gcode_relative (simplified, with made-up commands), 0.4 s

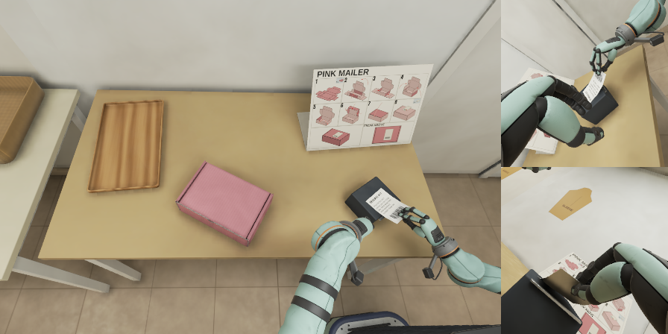R 481 73 111, 75 39 -53, 47 24 85, 0, tips 13 33 104, 18 41 105, 3 43 105. L 419 274 193, 8 -15 -98, -49 85 -18, 30, tips 13 -18 104, 17 -60 105, 4 -61 105. Base. Camera 252 592 897, 49 -9 -87, -12 -99 4

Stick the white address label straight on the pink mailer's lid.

T1 G91 G1 X-1.8 Y1.7 Z59.2 A0.8 B-1.9 C-5.5 S0.2
T2 G91 G1 X0.4 Y0.0 Z-0.2 A0.0 B0.0 C0.0 S30.2
